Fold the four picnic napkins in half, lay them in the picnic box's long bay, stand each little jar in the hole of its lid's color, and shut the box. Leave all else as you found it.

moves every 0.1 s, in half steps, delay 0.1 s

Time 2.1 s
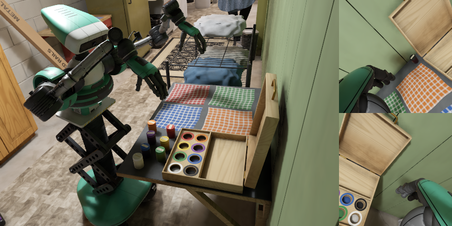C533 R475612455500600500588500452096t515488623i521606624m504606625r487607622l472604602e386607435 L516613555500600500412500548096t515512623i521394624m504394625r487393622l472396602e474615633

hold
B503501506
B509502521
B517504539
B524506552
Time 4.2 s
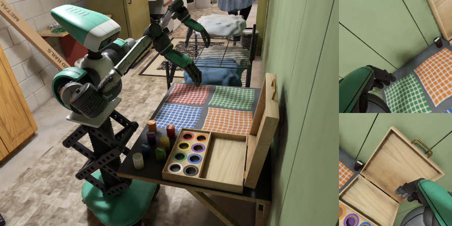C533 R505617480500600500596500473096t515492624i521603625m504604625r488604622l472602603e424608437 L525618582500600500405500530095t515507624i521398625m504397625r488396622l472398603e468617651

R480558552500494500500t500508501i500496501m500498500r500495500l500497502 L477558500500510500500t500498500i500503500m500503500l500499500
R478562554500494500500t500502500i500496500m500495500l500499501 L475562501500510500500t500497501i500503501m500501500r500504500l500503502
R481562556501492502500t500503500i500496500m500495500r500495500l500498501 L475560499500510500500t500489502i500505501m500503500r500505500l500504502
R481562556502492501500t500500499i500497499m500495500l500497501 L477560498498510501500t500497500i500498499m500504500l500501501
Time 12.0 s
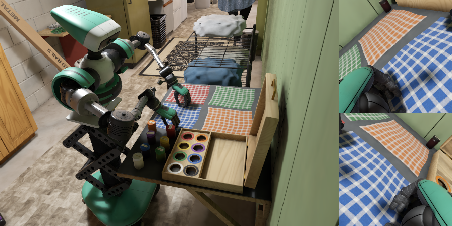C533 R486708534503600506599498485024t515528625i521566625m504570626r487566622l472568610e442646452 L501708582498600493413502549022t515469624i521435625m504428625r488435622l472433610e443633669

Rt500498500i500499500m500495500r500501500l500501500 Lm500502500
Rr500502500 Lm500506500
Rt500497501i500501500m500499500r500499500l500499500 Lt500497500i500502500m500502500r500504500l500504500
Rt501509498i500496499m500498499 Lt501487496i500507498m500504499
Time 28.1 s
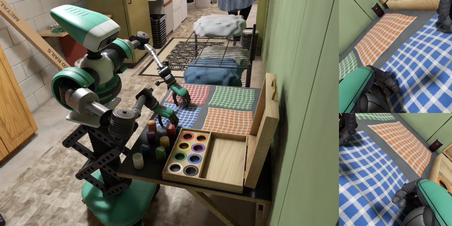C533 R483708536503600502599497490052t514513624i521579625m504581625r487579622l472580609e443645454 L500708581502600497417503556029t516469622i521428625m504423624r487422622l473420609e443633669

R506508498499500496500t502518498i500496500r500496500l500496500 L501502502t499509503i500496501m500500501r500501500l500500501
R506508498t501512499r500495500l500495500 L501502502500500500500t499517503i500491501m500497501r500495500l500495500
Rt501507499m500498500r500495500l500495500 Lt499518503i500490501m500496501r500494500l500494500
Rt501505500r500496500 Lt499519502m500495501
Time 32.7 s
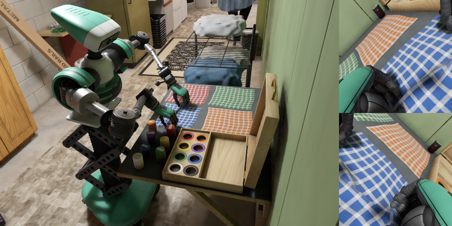C533 R484708535505600502599495490030t515524624i521569625m504569625r487570622l473572609e443645454 L500708581503600496418505556017t515466623i521434625m504434625r487438622l473436609e443632669

R496502499 L500498500498500499500
R498498499499500496500t499491501 L502494499497500497500i500499501
R500496500t499492500i500501500m500501500r500501500l500501500 L502490499497500497500t500503501
R502494499499500496500t500496500 L505490496t500504501i500498501m500499500r500497500l500497500
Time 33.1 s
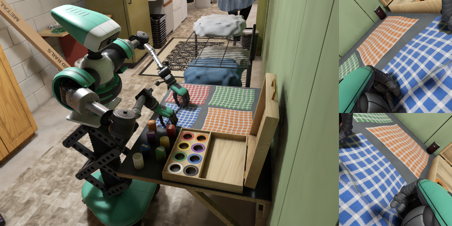C533 R484707535507600501599493490039t514515625i521569625m504569625r487570622l473572609e443645454 L501707581504600495418506556021t515469624i521433625m504433626r487438622l473436609e442632670

R508494498t501500500i500503500m500503500r500503500l500503500 L507494496499500498500t500506501i500497500m500497500r500493500l500493500
R512498497t501506499 L508498493t500506500m500496500r500492500l500491500
R514500498t501506499i500504500m500504500r500504500l500504500 L508500493r500494500l500494500
R512500499 L508500493t500503500i500498500r500496500l500496500
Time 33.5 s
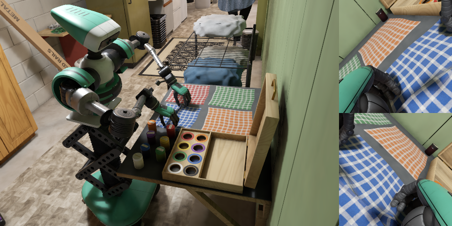C533 R486707535508600501599492490041t514516625i521572625m504572625r487573622l473575609e443644454 L502706580505600494418508556030t515475624i521430626m504430626r487431622l473429609e442632669

R510500499 L509500495
R506504498m500501500 L505504496r500499500l500499500
R504506499 L501506498
R502510499 L500508500
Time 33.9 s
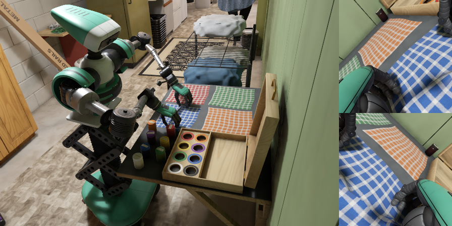C533 R487707535508600501599492490041t515519624i521575625m504575625r487575622l473577609e443644454 L504707579505600494418508556033t515477625i521429626m504429626r487428622l473426609e444633669

R499510498 L500508500
R499508498 L500508500
hold
R500508500t499500501
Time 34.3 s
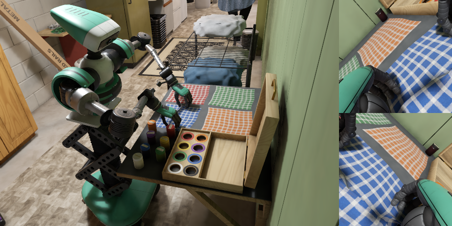C533 R487708535508600501599492490040t516519624i521575625m504575625r487575622l473577609e443645454 L503707579506600494418508556033t514477624i521429626m504429626r487428622l473426609e445634668

L502508501t501501500
Rt498499501
R501510498 Lt501502500
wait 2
R503510497t500502500i500499500m500499500r500495500l500496500 L502508501t501500501i500502500m500501500r500504500l500504500
R505510496t500509498i500496499m500498499r500494500l500494500 L504508501t501494499i500505499m500503499r500507500l500507500
R507510496t500504500i500496500m500495500r500497500l500497500 L506508500t502484497i500510498m500505499
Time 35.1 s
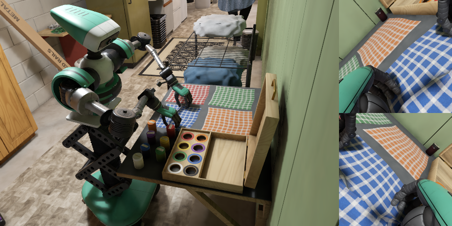C533 R487707535507600501599493490039t516520625i521574625m504574625r487572622l473575609e443645454 L503707579505600494418507556032t515477624i521430626m504430626r487430622l472428609e445634668

R509508495t500511498i500496499m500498499r500498500l500498500 L508508500t502480495i500510497m500506498r500504500l500504500
R511508495t499500500i500500501m500499500r500498500l500498500 Lt503473491i499513496m500507498r500503500l500503500
R511508495i500496501m500496501r500496500l500496500 L508502498t502478491i499512496m500508497r500504500l500504500
R511508495m500496501 L506500498t501486494m500507498r500504500l500504500
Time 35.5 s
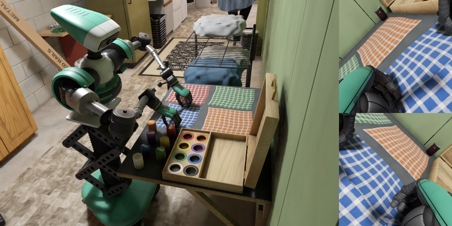C533 R488708535507600501599493490038t516518624i521571625m504571625r487569622l472571609e443644454 L504708579505600494418507556001t517456618i520442622m504437623r487436622l472434609e445634668

R509508495t499502500i500494500m500495500r500496500l500496500 L506500498i500510497m500505499r500504500l500504500
R509508495t499505499i500497499m500499499r500496500l500496500 L506500498t501493498i500510497m500503500r500503500l500503500
R509508495t500515498i500494498m500497499r500495500l500495500 L506500498t501495499i500509498m500502501r500504500l500503500
R508508493t499504500i500497500m500498500r500497500l500497500 L506500498t501496499m500502501l500503500
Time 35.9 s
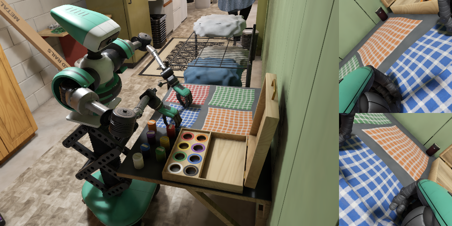C533 R490707535507600501599493490037t516513624i521565625m504567625r487564622l472566610e443644454 L505708579505600494418508556000t517450617i521444623m504444622r487441622l472439609e446635668

R508508493t499504500i500497501m500496501r500496500l500496500 L506500498t501493497i500510497m500503500r500504500l500504500
R511508495i500497501m500496501r500494500l500494500 L508500498t502487494i499514495m500505499
R509508495i500494500m500495500r500494500l500494500 L508500498t502485493i499515494m500505498r500503500l500503500
R509508495i500493500m500494500r500494500l500494500 L508500498m500505499
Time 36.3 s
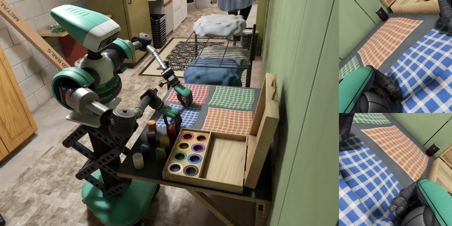C533 R491707534507600501599493490035t517511625i521560626m504562626r487558622l472560610e443644454 L506708579505600494418508556000t516449618i521444624m504447622r487445622l472443609e446635668

R509508495i500494500m500494500r500494500l500494500 L508500498t503485492i499516493r500503500l500503500
R509508495i500493500m500494500r500494500l501494500 Li499517493m501505498
Ri500493499m500494500r500494499l501494500 Lt504485492m501505498
R505508494i500493499m500494500 Li500518493r500501500
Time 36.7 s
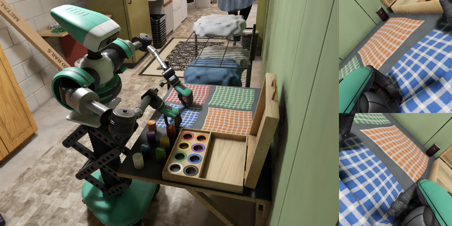C533 R491707534507600501599493490030t517508625i521552626m504555626r487550622l472552610e443644454 L507708578505600494418508556000t515449618i520444625m504448623r487448622l472446609e447635667

Rm500494500 Lt500510507i500502501m500501503r500505500l500505500
Rt498513499i500499499m500498499 Li499503500m500501502
Rt499523498i499495499m500497498 Lt499507505i499505500m500502501l501504500
Rt498511500i500501501m500497500 Lt500501502i499507499m500505500
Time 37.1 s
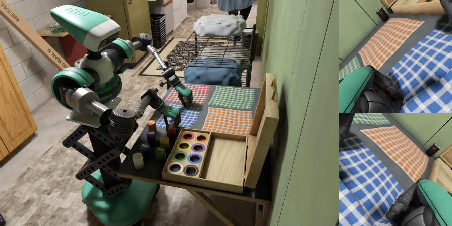C533 R491708534507600501599493490023t517510625i521547624m504549625r487548621l473549610e443644454 L507708578506600494418508556000t515455623i521445626m504449625r487453622l472451609e447635667

Rt499520498i500499500m500497499 Lt500497501i500507499
Rt500531493i499492496m501493497 Lt500496499m500501499
Rt502544486i498484492m501491495 Lt501483493i499513495m500505497
Rt503537486i498485492m501492496 Lt503469486i497521491m501510495
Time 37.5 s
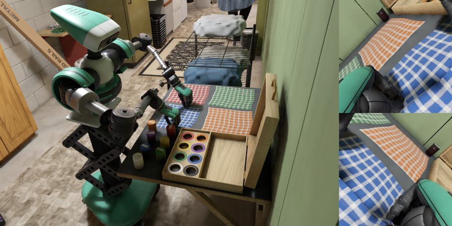C533 R492708534507600501599493490000t516528623i520543623m505544623r487548621l473549610e443644454 L507707578506600494418508556000t515456625i522447626m504451625r487453622l473451609e447635667

Lt505463481i496524489m501512495
Rt503533487 Li496523489
Rt503534486
Lm499510494
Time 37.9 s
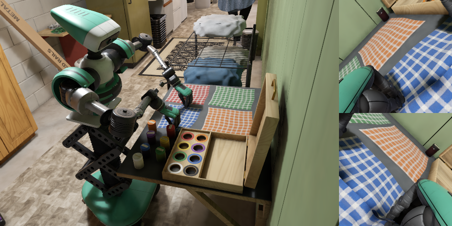C533 R492708534508600501599493490000t516529623i520543623m503543624r487548621l473549610e443644454 L508708578506600494418508556000t515452624i523449626m506453625r487453622l473451609e447635667

hold
hold
L500504500i496523489
Lt505467482
Li496523489
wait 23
L500496500
L502490499
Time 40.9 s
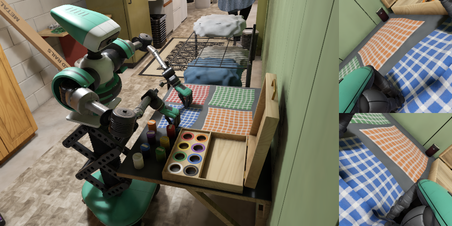C533 R492708534508600501599492490000t516529623i520544623m503543624r487548621l473549610e443644454 L507708578506600494418508556000t514451624i522448626m505453625r487453622l473451609e447635667

L502490499
hold
hold
R500500500500500500500 Lt501505501i499501499m499497500r500496500l500497500
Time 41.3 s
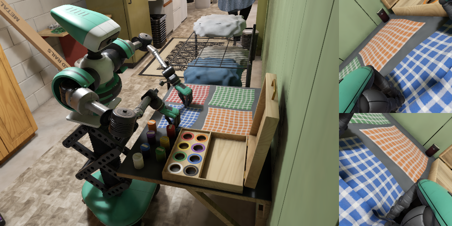C533 R492708534508600501599492490000t516529623i520544623m503543624r487548621l473549610e443644454 L507706578505600494418508556000t514451624i522448626m505453625r487453622l473451609e447635667

Lt500507500i500501500m499496501l500496500
Li500501500m498496501
Rt503534486 Lt500495496i499507498m499500500
Lt501482491i498513495m500504498
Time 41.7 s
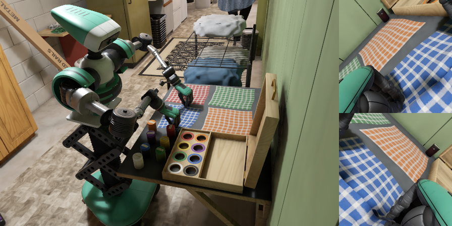C533 R492708534508600501599493490000t516530624i520544623m503543624r487548621l473549610e443644454 L508706578505600494418508556000t515456624i523447627m503450626r487449622l473448609e447635667

Lt503477488i498514494m501506497
Rt503534485 Lt502482491i499511495m501504497
Lt501490495i498507497m500503498
Lt500499499i499501500m500502499
L500496500t500501500i498499501m500501500r500499500l500499500
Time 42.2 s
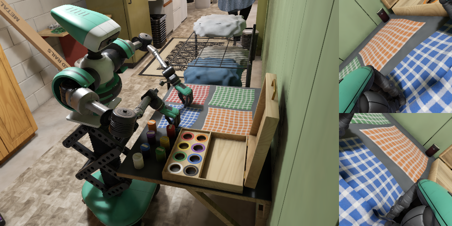C533 R492708534508600501599493490000t517530624i520544623m503544624r487548621l473549610e443644454 L507706578505600494418508556000t514450621i524452624m503449625r487449622l473448609e447635667

L502490499t500505501i499497501m500499500r500498500l500498500
L502482499t500514502i500490502m500492501r500493500l501494500
L501476498t500511502i501493502m500496501r500497500l500497500
L500480500t500512502i501492501m500494501r500494500l500494500
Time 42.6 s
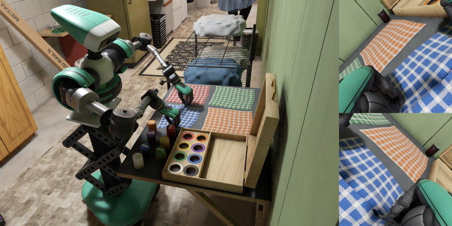C533 R492708534508600501599492490000t517530624i520544623m503544624r487548621l473549610e443644454 L508704578505600494418508556000t513455621i523449626m502448625r487447622l473445609e446634668

L498486501t500504501i500496500m501499500r500499500l499497500
L496492501t501506500i500493499m501494499r500494500l500494500
L494494502t501502500i500492500m501498499r500498500l500498500
L495496504t501504501i499491500m501495500r500495500l500495500
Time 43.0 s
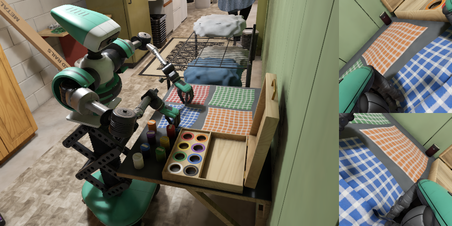C533 R492708534508600501599492490000t517530624i520544623m503544624r487548621l473549610e443644454 L507701578506600494418508556008t513466623i523444627m503442626r487442622l472439609e445633668

L495496504t501501501i499497499m500498500r500498500l500498500
L494496502t501506501i499495499m500493500r500493500l500493500
L494496502t501501500i499499499m500498500r500498500l500499500
L496502501t501504500i499496499m501495500r500495500l500495500
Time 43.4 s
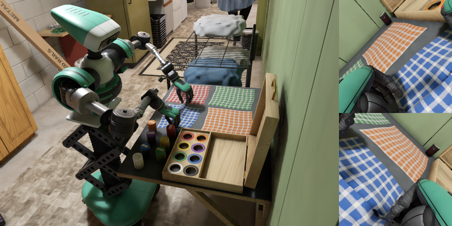C533 R492708534508600501599492490000t517530624i520544623m503544624r487548621l473549610e443644454 L506700579505600494418508556018t514470624i522436626m503437625r487437622l472435609e444632669

L498510501t501505500i499495499m501495499r500494500l500494500
L500518500m500495500
L500524500t500503500i500497500
L502524499
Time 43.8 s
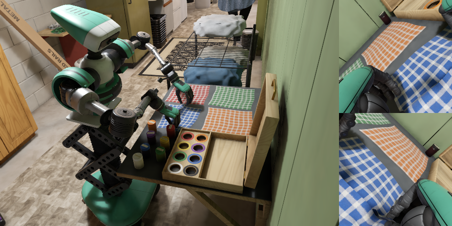C533 R492708534508600501599492490000t517530624i520544623m503544624r487548621l473549610e443644454 L506702579505600494418508556030t515475624i521430625m504431625r487430622l472428609e444633669

L502520499
L500514500
L500510500
L500508500
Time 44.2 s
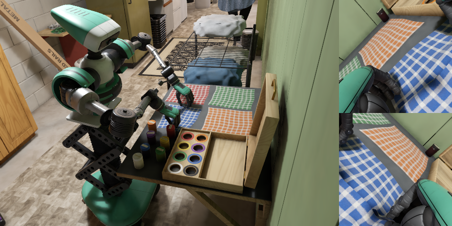C533 R492708534508600501599493490000t517530624i520544623m503544624r487548621l473549610e443644454 L506706579505600494418508556031t515476624i521429625m504430626r487429622l472427609e445634668

L500506500
L500504500
hold
hold
L502504499501500502500t500501501
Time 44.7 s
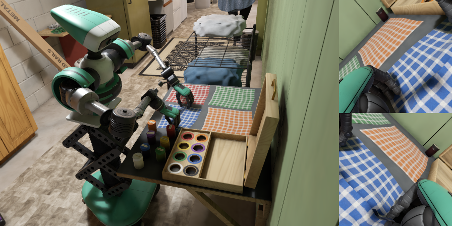C533 R492708534508600501599492490000t517530624i520544623m503544624r487548621l473549610e443644454 L506707579505600494418508556031t515476624i521429625m504430626r487429622l472427609e446634668

Lr500501500l500501500
L502504499503500503500
L502506499503500503500t500499500i500502500m500501500r500502500l500502500
L504504499t501495499i500501500m500502499r500506500l500506500
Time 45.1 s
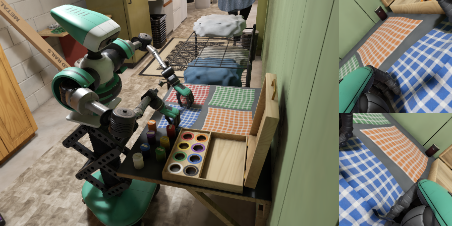C533 R492708534508600501599492490000t517530624i520544623m503544624r487548621l473549610e443644454 L506707579503600496418505556031t515476625i521430625m504430626r487430622l472428609e446635668

L504504499t501491498i500503499m500503499
Lt501486497i500505499m500504499
L506504498500500500500t501489498i500503500m500502500
Lt501490498i500504500m500502500r500501500l500501500
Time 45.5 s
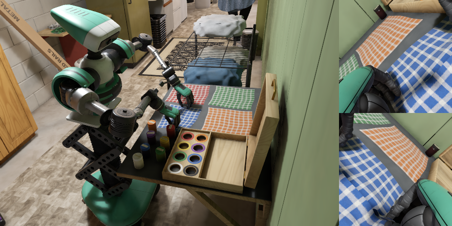C533 R492708534508600501599492490000t517530624i520544623m503544624r487548621l473549610e443644454 L506708579503600496418504556020t515469623i521434624m504434625r487435622l472433609e447635667

L506502498t500505502i500499501m500501501
L505502496t500505501m500499500r500502500l500502500
Lt500499500i500501500m500501500r500503500l500503500
L504502499t501491498i500505499m500503499
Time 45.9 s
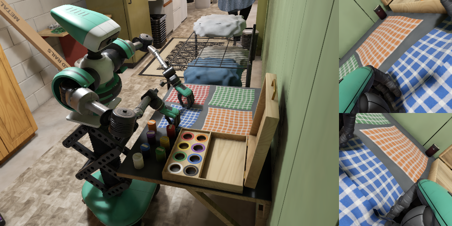C533 R492708534508600501599492490000t517530624i520544623m503544624r487548621l473549610e443644454 L507708578503600496418504556019t515469623i521434625m504434625r487437622l472435609e448636667

Lt501491498
L504502499t500504501i500503501m500503501r500500499l500499500
L504502499t499503501i500499500m500500501r500502500l500502500
Lt500497500i500502500m500501500l500503500
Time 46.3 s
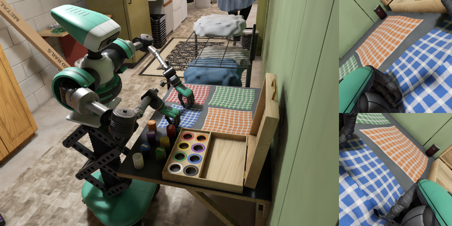C533 R492708534508600501599493490000t517530624i520544623m503544624r487548621l473549610e443644454 L508708578503600496418505556010t516464623i521439625m504438625r487439621l472436609e448636667

Lt501489497i500505498m500502499r500503500
hold
Lt500493498m500502499r500502500l500502500
Lt499499500m500501500
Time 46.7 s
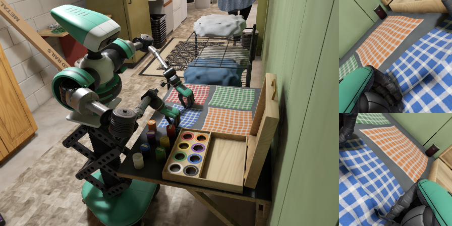C533 R492708534508600501599492490000t517530624i520544623m503544624r487548621l473549610e443644454 L508708578503600496418504556000t517457621i521443623m504440624r487442621l472440609e448636666

Lt499502501i500499501r500501500
Lt499504501i500498501r500501500
L500498500t499504501
L500494500t499505502i500498501m500499501r500499500l500499500
L498488501t499508502i500496501m500497501r500494500l500494500
L496484501t500510502i500494501m500495501r500492500l500493500
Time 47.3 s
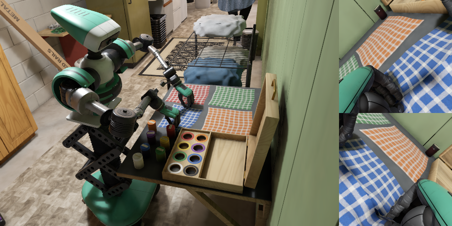C533 R492708534508600501599493490000t517530624i520544623m503544624r487548621l473549610e443644454 L508707578503600496418505556007t515462623i521441625m504440625r487443622l472441609e448636667

L496484499t500507501i500496500m500497500r500494500
L498490499t500507500i500494500m500495500r500494500l500494500
L498496499t500503500i500498500m500498500r500498500l501497500
L498498499t500506500i500494500m500494500r500494500l501494500
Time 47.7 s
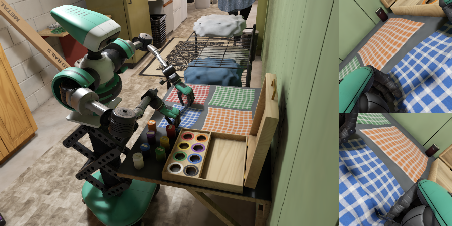C533 R492708534508600501599492490000t517530624i520544623m503544624r487548621l473549610e443644454 L507705578503600496418505556022t515471624i521434625m504434625r487434622l472432609e447635667

Lt500503500i500498500m500497500r500497500l500497500
L499500498t500507500i500494500m500494500r500494500l500494500
L499500498t500503500i500498500m500498500r500498500l500497500
L498500499t500507500i500494500m500494500r500494500l500494500
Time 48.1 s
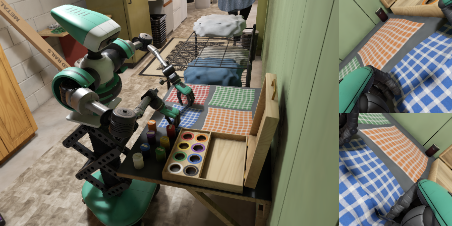C533 R492708534508600501599492490000t517530624i520544623m503544624r487548621l473549610e443644454 L507704578503600496418505556033t515477624i521429625m504429625r487429622l473427610e447635667

L498500499499500498500t500503500i500497500m500498500r500497500l500498500
Lt500506500i500494500m500494500r500494500l500494500
L498500499t500502500i500498500m500498500r500498500l500498500
Lt500506500i500494500m500494500r500494500l500494500
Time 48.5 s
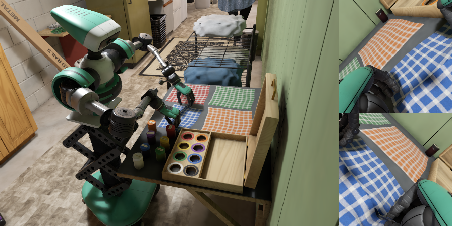C533 R492708534508600501599492490000t517530624i520544623m503544624r487548621l473549610e443644454 L506704577504600496418505556043t515482624i521424625m504424625r487423622l472421610e447635667

Lt500503500i500498500m500498500r500498500l500498500
L499500498t500507500i500493500m500493500r500494500l500494500
Lt500502500i500498500m500498500r500498500l500498499
L497498497498500501500t500507500i500493500m500493500r500493500l501496500
